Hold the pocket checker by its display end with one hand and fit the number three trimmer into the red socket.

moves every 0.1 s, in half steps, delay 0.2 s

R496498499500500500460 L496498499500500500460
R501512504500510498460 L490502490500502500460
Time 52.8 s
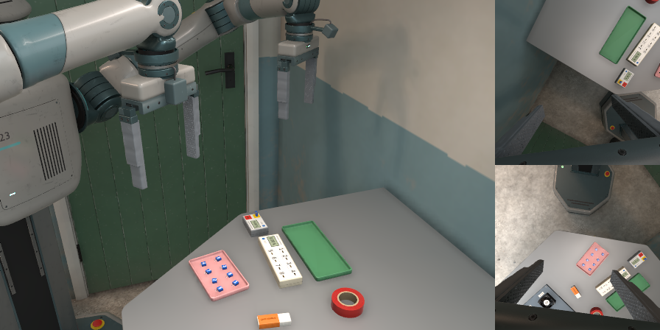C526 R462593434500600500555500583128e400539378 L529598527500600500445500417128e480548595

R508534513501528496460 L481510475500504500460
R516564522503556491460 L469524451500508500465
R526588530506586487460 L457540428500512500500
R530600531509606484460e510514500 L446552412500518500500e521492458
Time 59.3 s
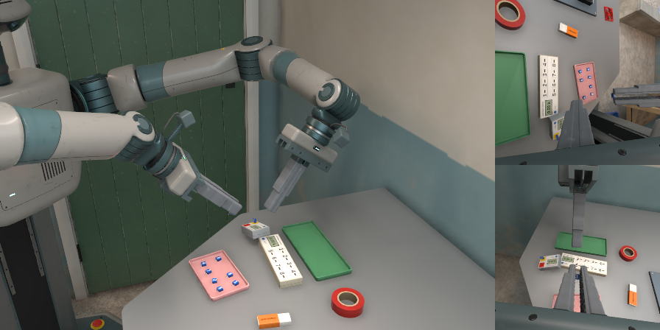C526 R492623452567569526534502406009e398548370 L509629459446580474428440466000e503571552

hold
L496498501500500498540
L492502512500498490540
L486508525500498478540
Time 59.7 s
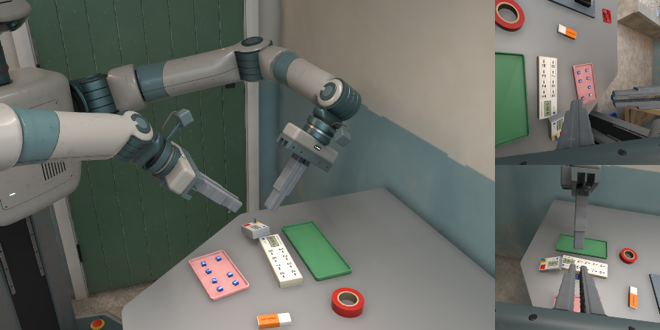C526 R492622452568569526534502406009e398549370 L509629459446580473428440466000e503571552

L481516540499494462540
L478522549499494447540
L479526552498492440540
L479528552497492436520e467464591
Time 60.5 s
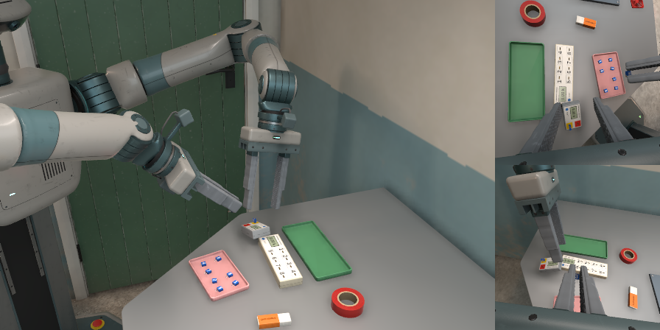C526 R492622452568569526534502406009e398549370 L504637473494595471410482460060e495562576

L482518527499498472500
L488510514500498486500
hold
hold
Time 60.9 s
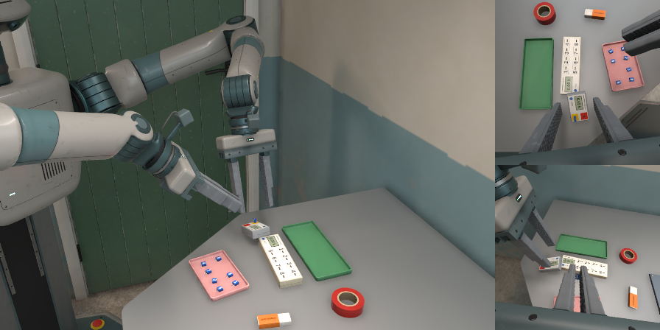C526 R492622452568569526534502406009e398549370 L502641478514594469409500458060e493562582

R496498501
hold
L498500498
L499510496
L503524491
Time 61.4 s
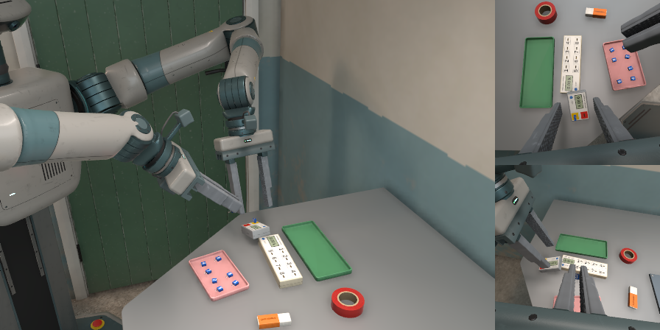C526 R492622452568569526534502406009e398549370 L501641478514594469409500458060e493562582

L506544487500500502500e514512473
L509556480
L508558478
L505554481
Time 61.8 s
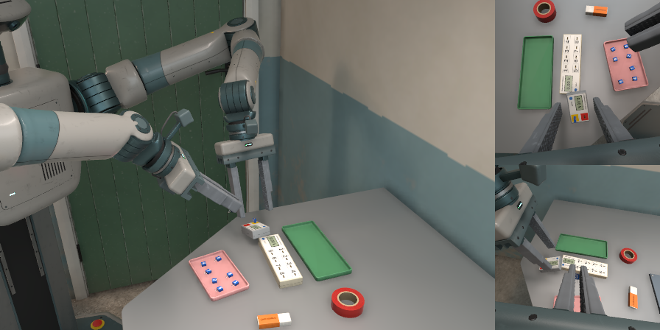C526 R492622452568569526534502406009e398549370 L502646477514594470409500458060e494564580

L502540487
L501528492
hold
hold
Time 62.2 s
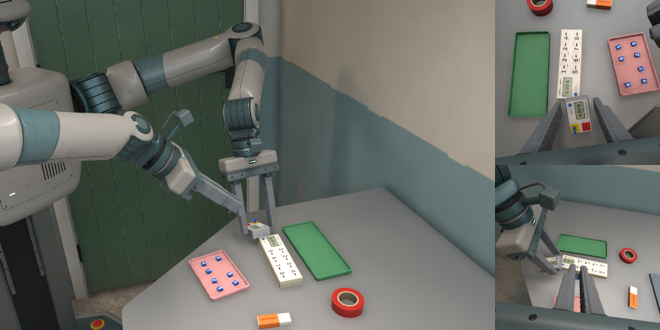C526 R492622452568569526534502406009e398549370 L504654474513594470409499458060e497567576

hold
hold
L498498498500500500460
L498498498500500500460
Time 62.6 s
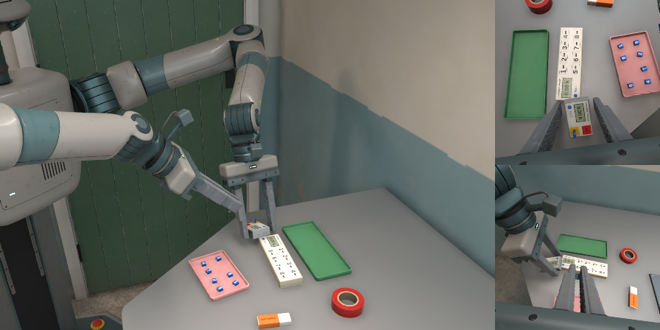C526 R492622452568569526534502406009e398549370 L504655474513594470409499458060e497567576

L498498498500500500460
L498498500500502500490
L498496500500500500490
R492494503503496495500 L498488500500500500490
R487486506506494489500 L498478498
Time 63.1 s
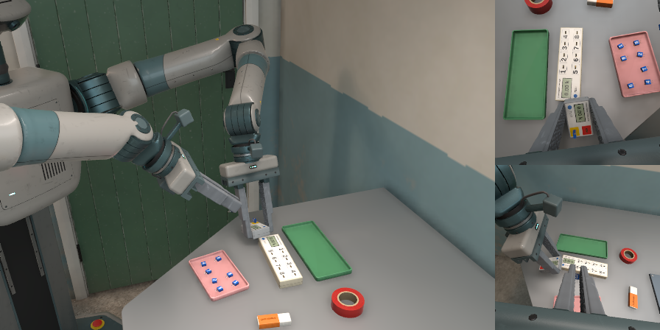C526 R492622452568569526534502406009e398549370 L504655474513594470409499459044e497567576

R480472512512486478500 L497454494
R474458515518482466500 L494432491501498506500
R471448519523476459500 L491416485503492520500e493462485
R471444521525474455500 L488408480505486538500e496460476
